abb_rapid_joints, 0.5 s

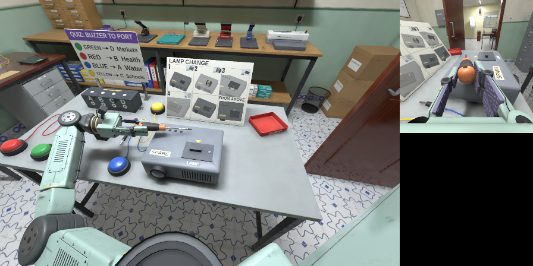R joints -50 67 66 73 35 101 80, 719 -44 136, -40 -91 -13, -91 41 -5, 32. Torso joints 609. Base. Head -27 45. Camera 228 -37 541, 63 -32 -71, -45 -89 0
MoveAbsJ [-49.9,66.8,66.2,72.9,34.9,101.0,80.1], vmax, fine, tool0;
g_MoveTo 31.6;
Set_torso [609.1];
Set_base [0.0,0.0,0.0];
Set_head [-26.9,44.9];

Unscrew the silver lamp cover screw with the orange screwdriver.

MoveAbsJ [-48.3,79.0,58.2,83.2,43.9,101.3,98.7], vmax, fine, tool0;
g_MoveTo 1.3;
Set_torso [607.6];
